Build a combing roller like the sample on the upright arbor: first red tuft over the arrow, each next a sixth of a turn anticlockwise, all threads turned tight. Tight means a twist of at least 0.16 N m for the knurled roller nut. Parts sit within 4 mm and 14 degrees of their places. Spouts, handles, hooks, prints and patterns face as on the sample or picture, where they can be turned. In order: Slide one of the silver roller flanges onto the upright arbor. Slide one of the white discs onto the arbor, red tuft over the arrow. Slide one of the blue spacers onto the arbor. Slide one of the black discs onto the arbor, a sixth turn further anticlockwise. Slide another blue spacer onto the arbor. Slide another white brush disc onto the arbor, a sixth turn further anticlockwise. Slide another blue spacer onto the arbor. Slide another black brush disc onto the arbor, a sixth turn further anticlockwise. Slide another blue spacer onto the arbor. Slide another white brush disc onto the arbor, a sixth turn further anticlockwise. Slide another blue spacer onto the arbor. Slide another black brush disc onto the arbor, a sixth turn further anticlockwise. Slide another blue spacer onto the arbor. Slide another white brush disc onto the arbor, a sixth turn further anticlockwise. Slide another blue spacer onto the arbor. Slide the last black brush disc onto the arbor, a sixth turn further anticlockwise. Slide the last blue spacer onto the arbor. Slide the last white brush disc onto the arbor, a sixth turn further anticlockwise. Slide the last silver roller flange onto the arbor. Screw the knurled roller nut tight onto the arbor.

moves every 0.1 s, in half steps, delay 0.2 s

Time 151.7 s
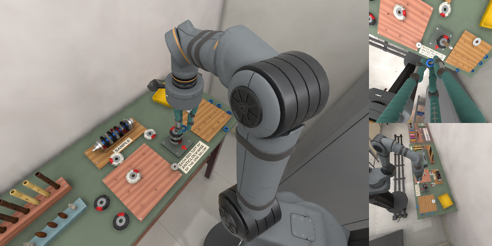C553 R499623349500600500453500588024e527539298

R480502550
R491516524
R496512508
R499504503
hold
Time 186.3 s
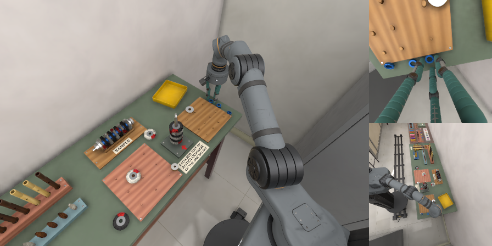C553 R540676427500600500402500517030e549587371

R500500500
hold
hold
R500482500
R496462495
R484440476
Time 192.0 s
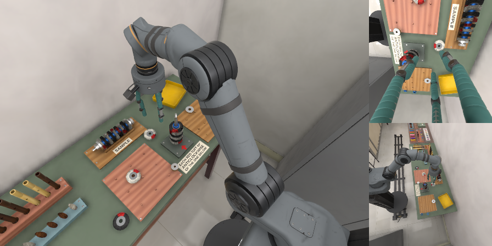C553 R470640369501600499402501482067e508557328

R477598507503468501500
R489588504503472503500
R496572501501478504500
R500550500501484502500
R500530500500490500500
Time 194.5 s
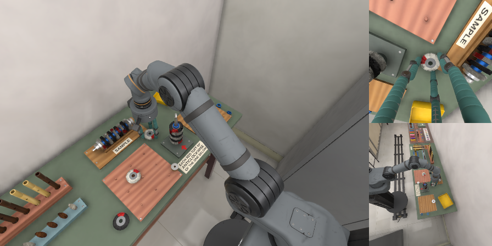C553 R464676371500600499413500450053e499572335

R502466499
R502438499
R502416499500502500500
R508402498
R513398496499502498500
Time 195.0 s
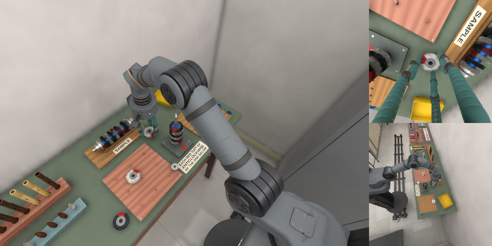C553 R464667371500600500413500450052e502566332

R521398493499502498500
R528402489499504498500
R539406484
R546410481497502499500
R559418479497502499500
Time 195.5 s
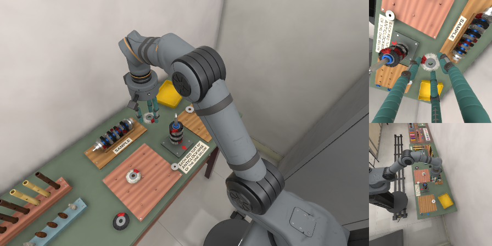C553 R469639369500600501412500453052e511554326

R566426477499504498500
R571436473
R573452473
R566482475497502499500
R549510482
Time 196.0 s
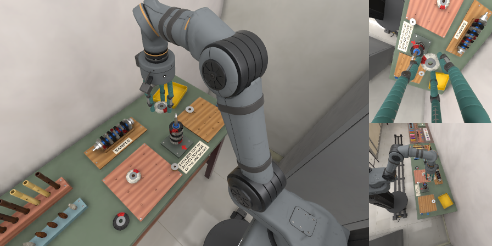C553 R483620364499600501411500454052e522544318

R529524491e506496486
R510524497499502498500e494500494
R499514498
hold
hold
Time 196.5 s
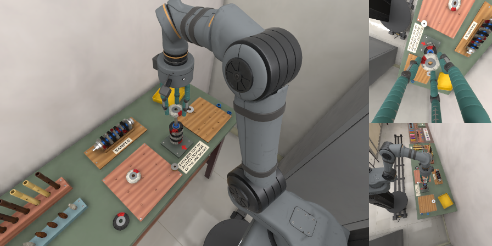C553 R494622360500600500410500456052e529540313

hold
hold
R500510500
R500520500
R500526500
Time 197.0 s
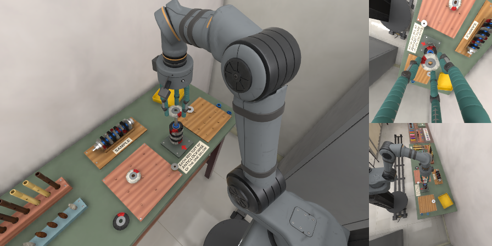C553 R494623360500600500410500456052e529540313

R500530500
R500532500
R500534500
R500544500
R500552500
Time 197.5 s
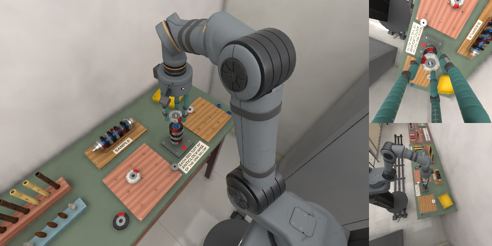C553 R494631360500600500410500456052e527541314

R500546500
R500530500503500501513
R500514500
R500504500
hold
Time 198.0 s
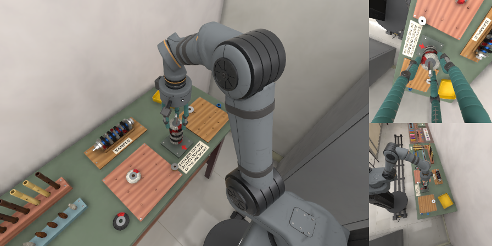C553 R494641360500600501410500456057e525542315

hold
hold
R500484500
R500464500
R503438503500504500500
R509420510500510500476
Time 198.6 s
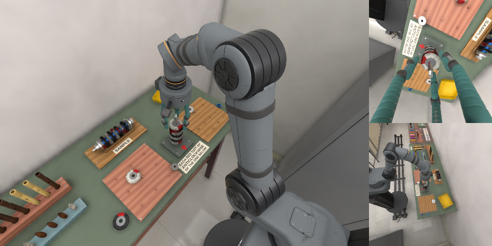C553 R494639360499600501410500456066e526542314

R528430529498516501500
R547454550497520499500
R563486566497522499500
R570508575500522500500
R573522578500524500500
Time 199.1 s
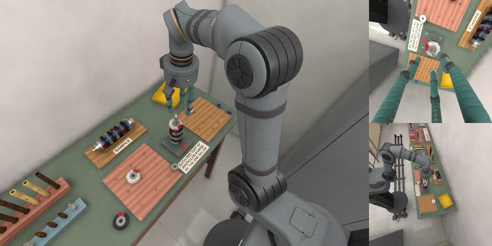C553 R501623368500600500405500467047e532541318

R572530576500524500500
R570538575500524500500
R567540573500524500500
R567542571502524499500
R566546569502522499500
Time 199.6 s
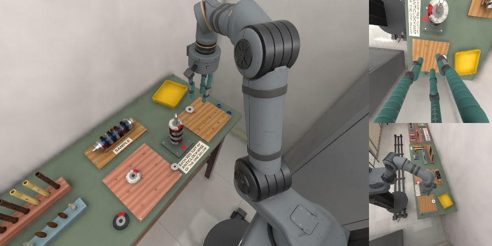C553 R520630388500600499401500489042e539547335

R565550567502514499500
R563554568502508499500
R560560565
R555564562
R549572556
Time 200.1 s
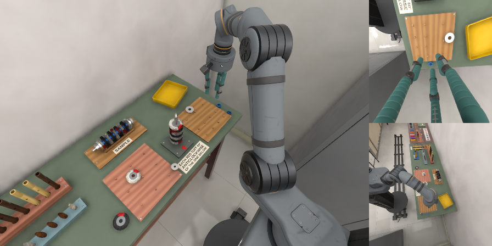C553 R536642405500600499400500503042e546555349

R544580547
R530578535
R517568522
R505550509
R501532502
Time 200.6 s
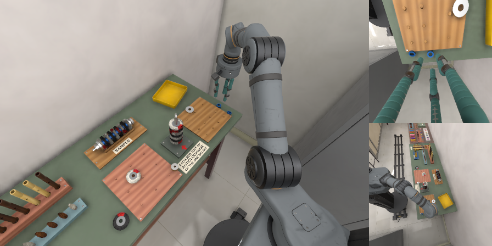C553 R549662419500600499400500504042e554570363

R498514501
hold
hold
hold
hold
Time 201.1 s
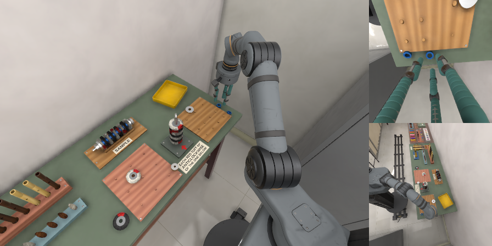C553 R549670420500600500400500503042e554574365

R500508500
R500518500
R500524500
R498522501
R500518500
R500514500
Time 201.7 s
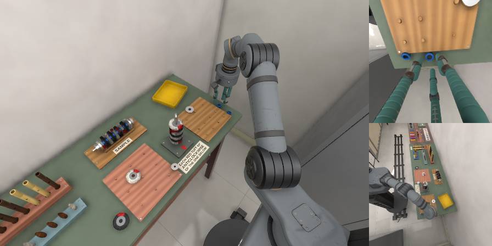C553 R549674420500600500400500503042e553576366

R500508500
R500504500
R500502500
R500502500500500500485
hold
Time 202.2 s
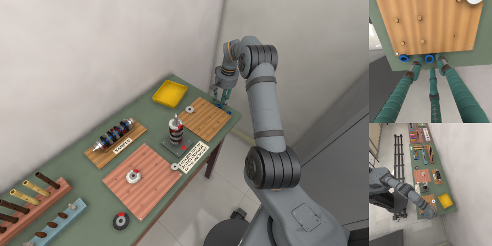C553 R549676420500600500400500503042e553577367

hold
hold
R500500500500500500494
hold
hold
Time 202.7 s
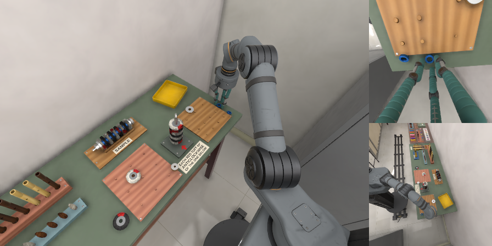C553 R549676420500600500400500503029e553577367

hold
R500482500
R497462497
R481438479
R462426460
R447424443
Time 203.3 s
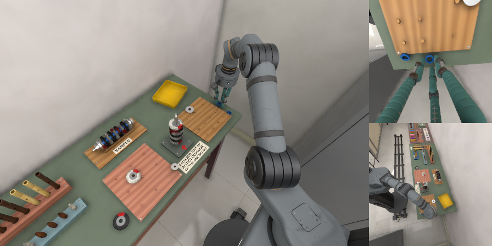C553 R549671419500600500400500503029e552572364

R440428437
R437432434
R439436431
R436438430
R434438431
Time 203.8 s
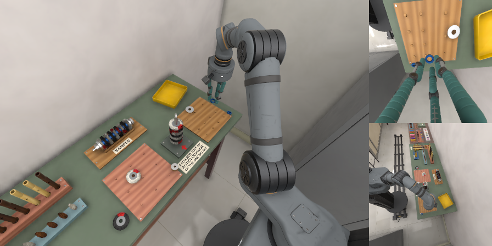C553 R534651404500600501400500503029e543555347

R434440431
R433440429
R432442429
R432444429
R431446427
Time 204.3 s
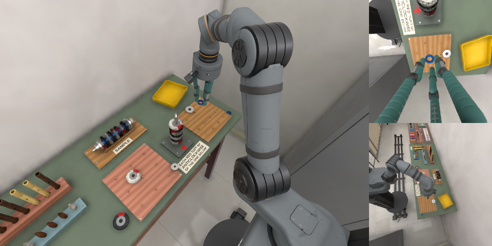C553 R517635385500600501400500503029e535545329

R433448429
R438458436
R447472445
R463490463
R479506479
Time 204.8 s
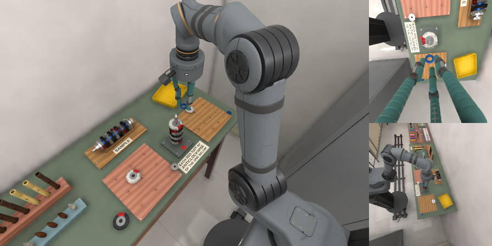C553 R500622367500600500400500503029e529541315

R493508492
R499504498
hold
hold
hold
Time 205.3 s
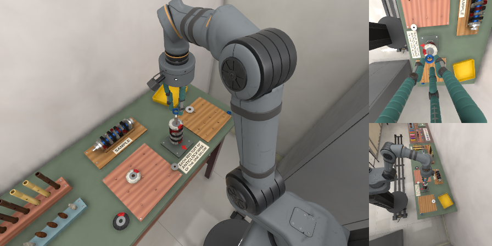C553 R496622362500600500400500503029e528541314

R500508500498500501500
R500516500
R500526500
R497530499
R497534499
R500536500
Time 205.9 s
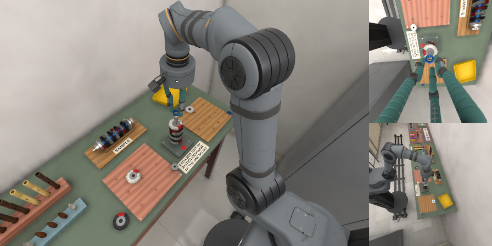C553 R496625363500600499400500503029e528541314

R501540502
R500542500
R500534500
R500522500500500500513
R500512500
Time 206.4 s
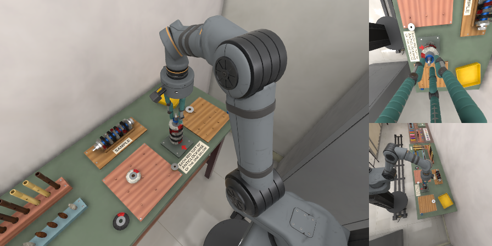C553 R496637363500600499400500503029e525543317

hold
hold
hold
hold
R500484500500500500525
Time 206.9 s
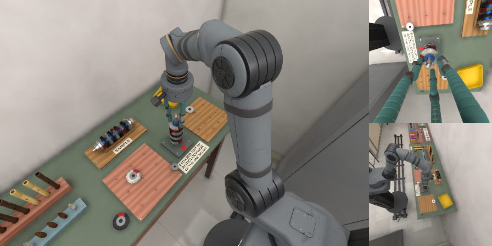C553 R496639363500600499400500503042e525543317

R500466500
R499438498500498500500
R496420493500494500500
R485428473500490500500
R472452450500488500500
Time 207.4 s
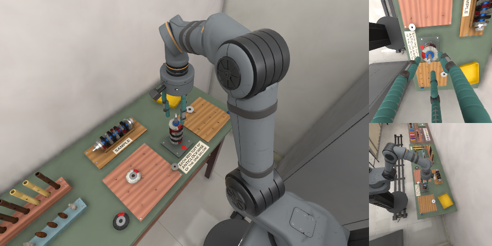C553 R495627362500600499400500502066e527541314

R456482428500486500500
R448508414499484498500e478494442
R446526410499482498500
R447532412500482500500
R450536415500484500500
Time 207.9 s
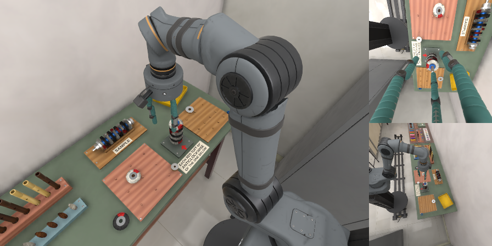C553 R484623343500600499401500488067e524539301

R451540417500484500500
R450544415498484501500
R451546417498484501500
R453548418500482500500
R454548420501482502500
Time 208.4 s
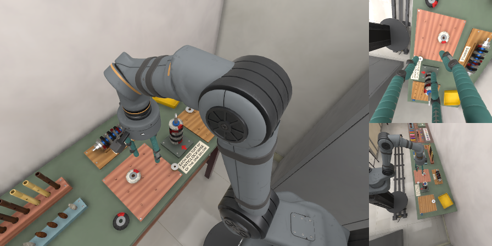C553 R473633322501600499403501474067e519539292

R452550421501484502500
R453552423501484502500
R454556422500484500500
R455558424498484501500
R456560428499484503500
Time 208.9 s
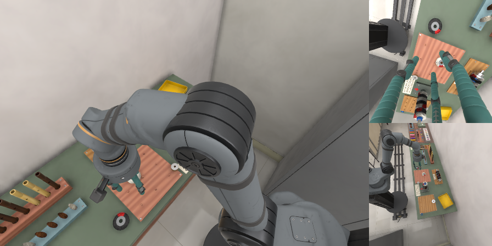C553 R459649298501600500409501458067e505543282

R460564433501484502500
R468564445501486502500
R476558464499488503500
R488544483499490503500
R496528495
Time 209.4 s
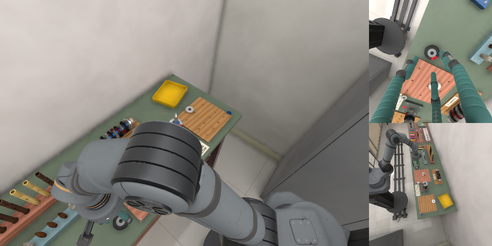C553 R450666282501600500416501446067e491551275

R499514498
hold
hold
hold
hold
R500508500
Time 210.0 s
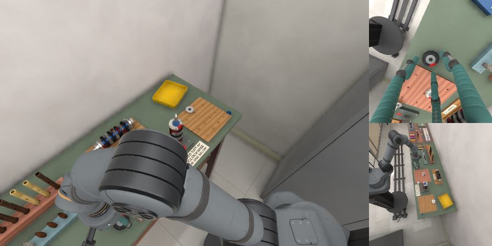C553 R449670281500600500417500444067e489553274

R500516500
R498522501
R500522500
R500518500
R500514500500498500482
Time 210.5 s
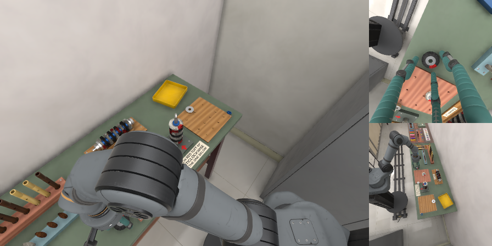C553 R449673281500600500417500444067e487554275

R500510500
hold
hold
hold
R500500500500500500493
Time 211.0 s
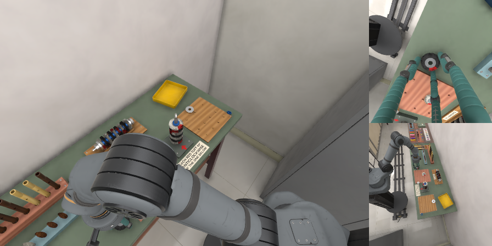C553 R449676281500600500417500444053e486556275

hold
hold
R500484500500502500500
R501464502500506500500
R509436516500518500500
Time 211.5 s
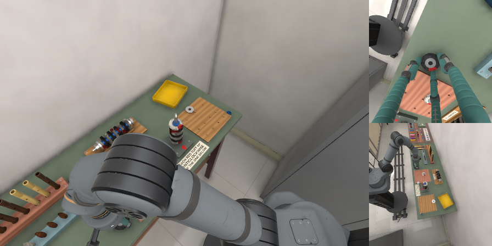C553 R449675281500600500417500444052e486555275

R521418533500530500500
R531416551500536500500
R538424561499538498500
R541430571499538498500
R542432575499538498500
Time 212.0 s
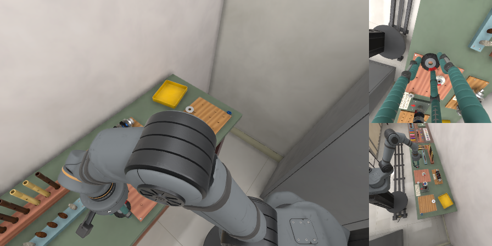C553 R455655291499600500406499467052e500545278

R546436578499538498500
R548438579501538497500
R548442579501538497500
R546444580499538498500
R547444582499538498500
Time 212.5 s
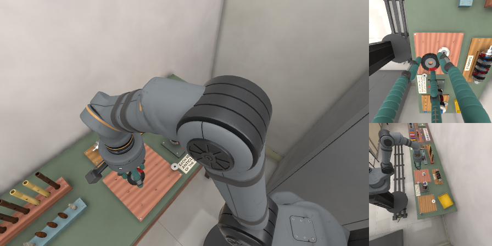C553 R467638312500600500400500502052e514540285

R550446585499538498500
R549450583500538500500
R549452583502538499500
R550454585501538497500
R550458587499538498500
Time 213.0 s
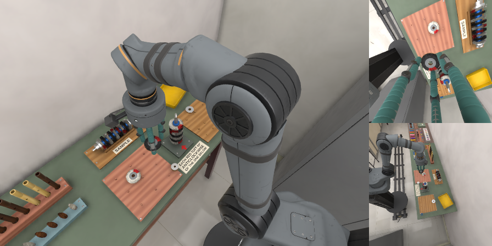C553 R478625332499600499406500534052e521539293

R551466589500536500500
R550478587500536500500
R541502571500532500500
R529526552502526499500
R515532529502518499500
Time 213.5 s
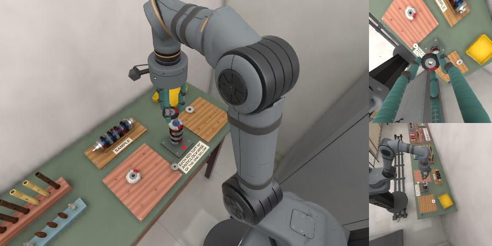C553 R492616356500600499425501566052e526540308

R505526509502512499500
R500514500
R499506498
hold
hold
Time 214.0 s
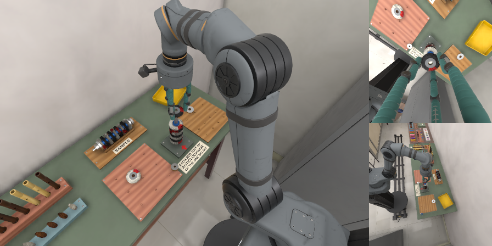C553 R494622360500600500431500573052e525541310

hold
R500502500500498500500
R500506500500494500500
R500508500500492500500
R500510500500492500500
R500514500500494500500
